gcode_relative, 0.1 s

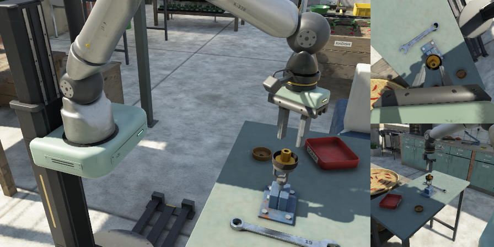R 611 -43 196, 0 0 -100, -89 46 0, 36. Camera 625 -705 576, -32 82 -48, 93 36 -2

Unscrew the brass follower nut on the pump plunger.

G91 G1 X-1.6 Y-0.3 Z-10.3
